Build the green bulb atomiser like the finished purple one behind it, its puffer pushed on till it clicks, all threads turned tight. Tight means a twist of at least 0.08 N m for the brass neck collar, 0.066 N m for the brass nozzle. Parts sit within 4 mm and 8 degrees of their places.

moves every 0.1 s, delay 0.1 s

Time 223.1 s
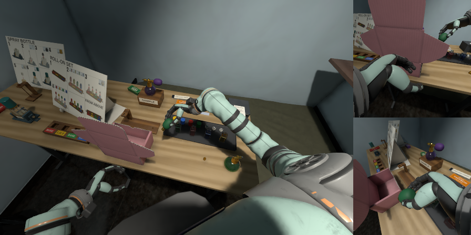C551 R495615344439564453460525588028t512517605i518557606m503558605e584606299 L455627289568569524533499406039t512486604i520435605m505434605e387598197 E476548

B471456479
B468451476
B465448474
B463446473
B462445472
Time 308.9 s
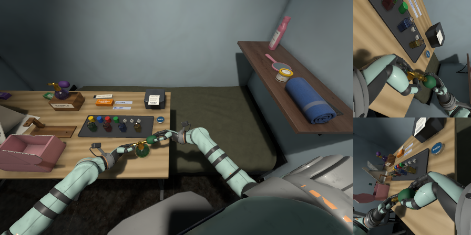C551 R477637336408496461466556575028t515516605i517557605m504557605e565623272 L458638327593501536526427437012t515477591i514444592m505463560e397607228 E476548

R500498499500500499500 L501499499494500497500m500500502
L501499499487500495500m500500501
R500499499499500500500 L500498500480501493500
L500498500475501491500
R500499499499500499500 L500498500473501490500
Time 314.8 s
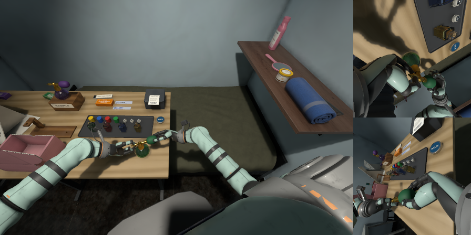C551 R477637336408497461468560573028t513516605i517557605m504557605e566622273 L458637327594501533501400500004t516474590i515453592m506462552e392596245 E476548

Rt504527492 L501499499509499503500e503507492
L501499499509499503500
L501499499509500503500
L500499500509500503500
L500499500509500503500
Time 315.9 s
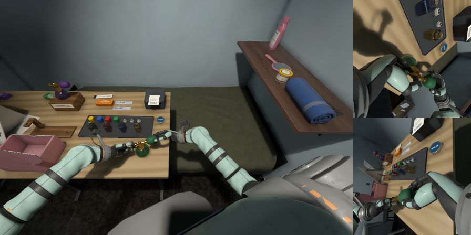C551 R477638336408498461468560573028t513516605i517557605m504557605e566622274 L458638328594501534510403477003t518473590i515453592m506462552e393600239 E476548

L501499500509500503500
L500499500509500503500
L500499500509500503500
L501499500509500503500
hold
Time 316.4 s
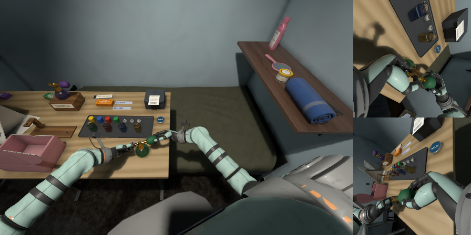C551 R477638336408498461468560573028t513516605i517557605m504557605e566622274 L458638328594501534515409462003t519473590i515453592m506462552e394602236 E476548

L501499499502499501500t496480487i505520483
Rt505527491m500491496
L501499500500500500500
hold
hold
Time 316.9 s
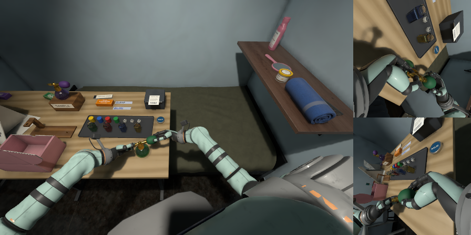C551 R477638336408498461468560573028t514517605i517557605m504557605e566622274 L458638328594501534516410459003t518473590i515453592m506462552e394603235 E476548

Lt496485492i503516488
Lt498495498i501506497
Lt500501500i500499500
Lt500502500
Lt500502500i500498500
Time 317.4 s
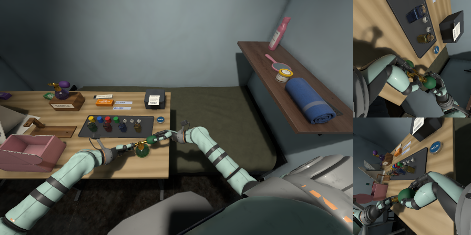C551 R477638336408498461468560573028t516517604i517557606m504557605e566622274 L458638328594501534516410459004t519474590i515453592m506462552e394603235 E476548

Rt501527492 Lt500503500i500497500
Lt499505500i499492500m500500502
Lt497504500i499492499m500501505
Lt497500500i499495499
Rt500527492 Lt497498500m500500505
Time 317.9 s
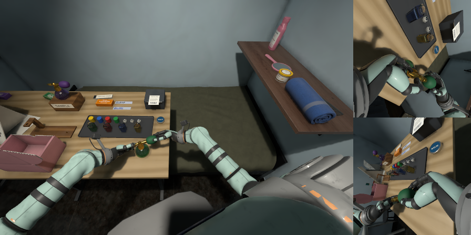C551 R477638336408498462468560573028t516517605i517557606m504557605e566622273 L458638328594501534516410459013t517479590i515445592m506463556e394603235 E476548

Lm500500505
hold
Lm500500503
hold
hold
L500498499493500498500
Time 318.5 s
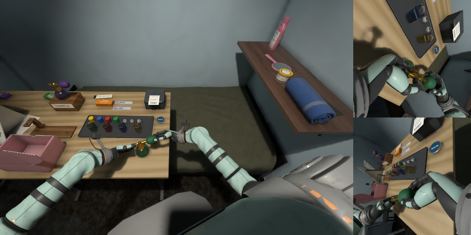C551 R477638336408498462468560573028t515516605i517557606m504557605e566622273 L458638328594501534516410459011t515477590i514444591m506463562e394603235 E476548

Rt500527492m501492497 L500498499486500495500
L500498499479500492500
L500498499474501490500
L501498499471501490500
L501498500471501490500
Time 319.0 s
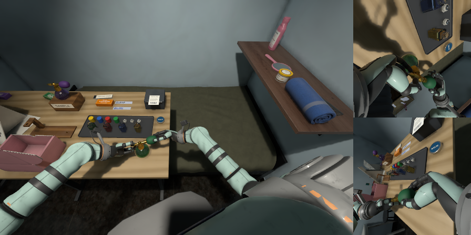C551 R477638336408498462468560573028t515516605i517557606m504557605e566622273 L458638328594501534503400494011t515477590i514444591m506463562e392598241 E476548

L500498500473501491500
L500497499475501492500
L500497499481501493500
L500498499488500496500
L501499499494500498500
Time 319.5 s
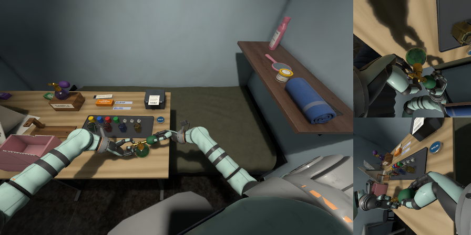C551 R477638336408498461468560573028t515516605i517557606m504557605e566622273 L458637328595501532488408537011t515477590i514444591m506463562e395592253 E476548

hold
hold
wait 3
L499498499
hold
hold
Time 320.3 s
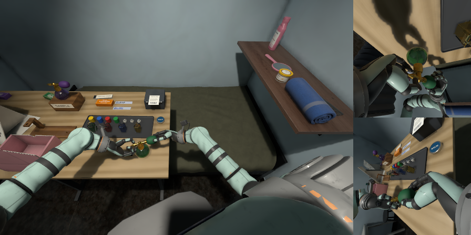C551 R477638336408498461468560573028t514516605i517557606m504557605e566622273 L458637328595501532487409540011t515477590i514444591m506463562e395592254 E476548

hold
L501499499
L502499499500499501500
hold
hold
L500498499t499498500i500503500
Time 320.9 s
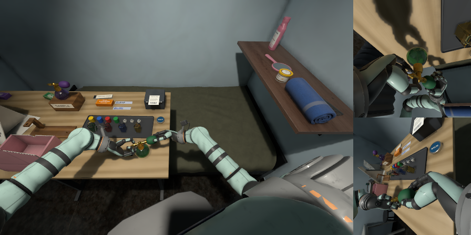C551 R477638336408498461468560573028t514516605i517557606m504557605e566622273 L458638328594502533488409540011t515477590i514444591m506463562e395592254 E476548

Lt500496500i501505500
Lt500496500
Lt500497500i500505500
Lt500502500i501505500
hold
Li501505500
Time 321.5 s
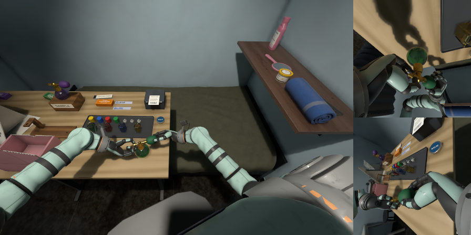C551 R477638336408498461468560573028t514516605i517557606m504557605e566622273 L458637328594502533488409540005t515474591i515450592m506463562e395592254 E476548

Lt500497498i500503498
Lt501491496i501507495m500500498
Lt501489496i501508495m500500497
L500498499501500500500i502509495
L500498499504500501500t501490496m500500497
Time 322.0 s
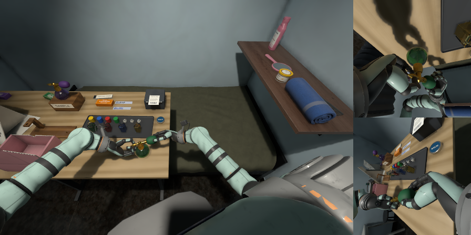C551 R477638336408498461468560573028t514516605i517557606m504557605e566622273 L458637328594502533488409540004t515474590i515453591m506463560e395592254 E476548

L500498499507500502500i502510494
L500499499508500503500m500500497
L500499499509500503500
L500499499509500503500
L500499499509500503500m500500498
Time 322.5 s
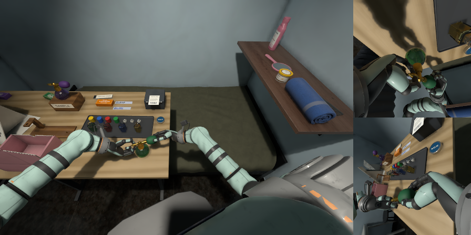C551 R477638336408498462468560573028t514516605i517557606m505557605e566622273 L458637328594502533492405529003t516473590i518453592m506463556e394593251 E476548

L501498499509500503500
L501498499508500503500
L501498499509500503500m500500498
L500499499509500503500
L500499498509500503500
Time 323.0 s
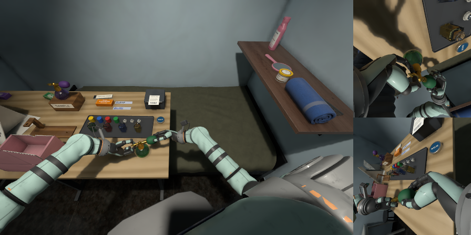C551 R477638336408498462468560573028t514516605i517557606m505557605e566622273 L458637327594502533498401513003t516473590i518453592m506463554e392594247 E476548

L501498498508500503500t499489495i500512493m500499499
L501498499505499502500t499486493i500513491
Lt500484492i501515490
Lt500488494i502512492
R500499500500500500500 Lt500491496i501510494
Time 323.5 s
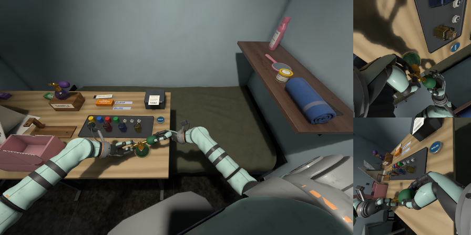C551 R477638336408497461468560573028t514517605i517557606m505557605e566622273 L458637327594502534502400502003t516473590i516453592m506462552e392596245 E476548

hold
hold
L501499499504500501500
L501499499507500503500
L500499499508500503500t500489494i502512492
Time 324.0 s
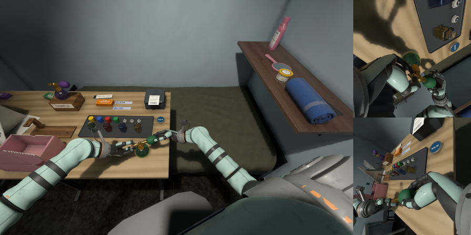C551 R477638336408497461467560573028t514517605i517557606m505557605e566622274 L458637327594502534502400500004t516473590i516453592m506462552e392596244 E476548

L501499499509500503500i502511493
L501499499509500503500i502512492
L500499499508500503500t499486493i503514491
L500499499505500502500t499484492i503515489
Lt499482490i504517487
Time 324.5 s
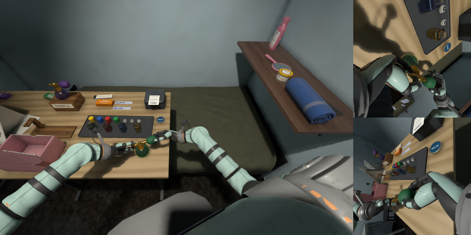C551 R477638336408497461467560573028t514517605i517557606m505557605e566622274 L458638327594502534508402484004t517473590i516453592m506462552e392598241 E476548

Lt499480488i504519485
hold
L501499499501500500500
L501499499504500501500i504520484
L501499500507500503500
L501499500509500503500
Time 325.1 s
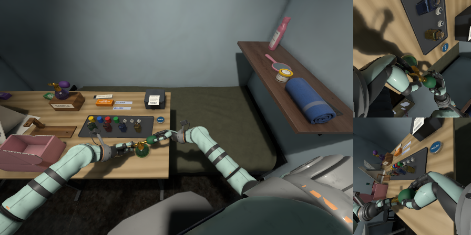C551 R477638336408497461467560573028t514517605i517557606m505557605e566622274 L458638327594502534509403479003t518473591i516453592m506462552e392598240 E476548

L501499499509500503500
L501499499509499503500
L500499500509499503500
hold
L501499499502500501500
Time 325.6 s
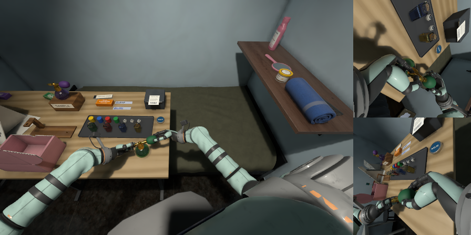C551 R477638336408497461468560573028t514516605i517557606m505557605e566622274 L458638328594502534515408464003t519473591i516453592m506462552e393601237 E476548

hold
Lt496480487
Lt497484491i503516488
Lt498494498i501506497
Lt500501500i500499500
Lt500502500
Rt503527492 Lt500502500i500497500
Lt500503500i500497500
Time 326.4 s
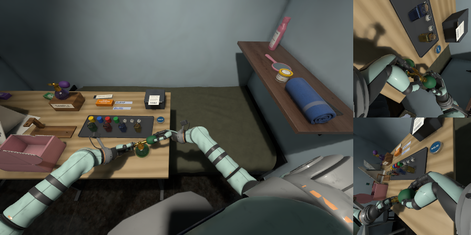C551 R477638336408497461468560573028t514516605i517557606m505557605e566622274 L458638328594502534515408464005t520475591i516452592m506462552e393601236 E476548

Lt499506501i499492500m500500501
Lt497505500m500501505
Lt496501499i499495499
Lt496498499m500500505
Lm500500505
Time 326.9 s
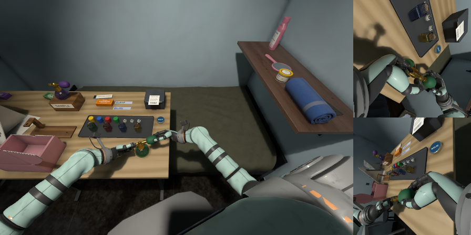C551 R477638336408497461468560573028t514516605i517557606m505557605e566622274 L458638328594502534515408464013t517479591i515444592m506463557e393601236 E476548

hold
Lm500501503
Li500501500
Lm500500501
Rt501521495i500486496m499494498 Lt499503500i499497500
Rt500507499i500495499m500498499 Lt499509501i499491500
Rt500499500i500501500m500501500 Lt499510501i499490500
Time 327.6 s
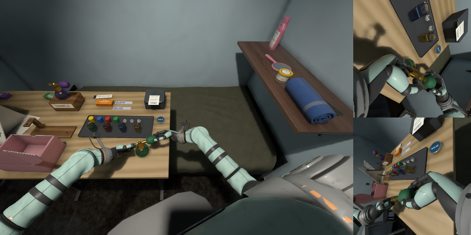C551 R477638336408497461468560573028t514516605i517557606m504557605e566622274 L458638328594502534515408464012t515478590i514444591m506463562e393601236 E476548

Rt500499500i499501500m501502500 Lt499507500
Rt500499500i500502500m500502500
Rt500498500i500502500m500503500
Rt500495499i500507499m500505500
Rt499491499i500512499m500511500
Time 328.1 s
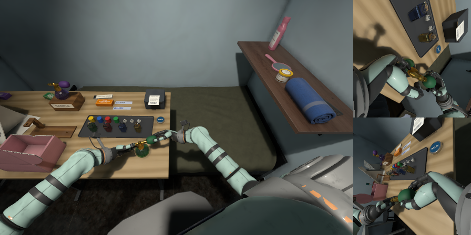C551 R477638336408497461468560573033t514514605i517560606m504560605e566622274 L458638328594502534515408464026t513487591i513434591m506463562e393601236 E476548

Rt499488500i500516500m499515501
R501498499t499490500i500513500m499514500
hold
hold
Rm500501500
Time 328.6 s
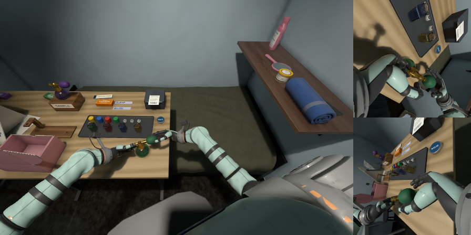C551 R477638336408497461468560573063t513501604i517577605m504577605e566622274 L458638328594502534515408464026t513487591i513434591m506463562e393601236 E476548

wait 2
L500498499
R502499500 L498498499
R507499502 L492498496
R513499504 L486498493
R519498506 L480496489
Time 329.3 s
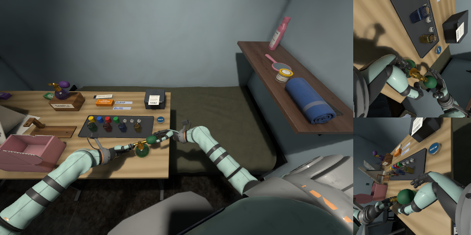C551 R479638337408498461468560573065t513500604i517578605m504578605e567622274 L455638327594502534515408464026t513487591i513434591m506463562e392601235 E476548

R524495507 L477493484
R528486503 L481485475e485491475
R529478497 L486477468e482487470
R527476495 L490476468
R522479495e518494496 L493479472
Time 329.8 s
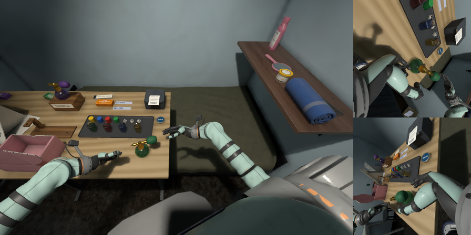C551 R493632338408498462468560573065t513500604i517578605m504578605e577619274 L445631315594503535516408464026t513487591i513434591m506463562e384596223 E476548

R515484496e511496497 L495484480
R509490498 L497490488
R505494499 L499495494
L500497498
hold
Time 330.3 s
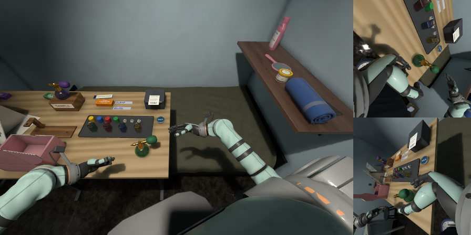C551 R499626337408498461468560573065t513500604i517578605m504578605e584617272 L443625307594502535516408464026t513487591i513434591m506463562e379590215 E476548

hold
hold
hold
hold
hold
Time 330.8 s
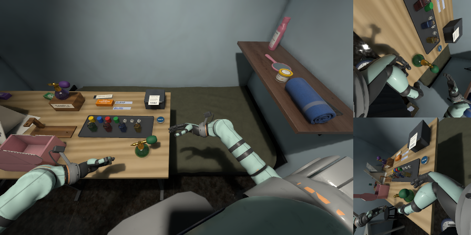C551 R499626337408497461468560573065t513500604i517578605m504578605e584617272 L443625307594502534515408464026t513487591i513434591m506463562e379590215 E476548

hold
hold
hold
hold
hold
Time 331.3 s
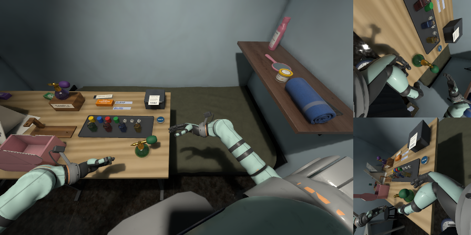C551 R499626337408497461468560573065t513500604i517578605m504578605e584617272 L443625307594502534515408464026t513487591i513434591m506463562e379590215 E476548

done
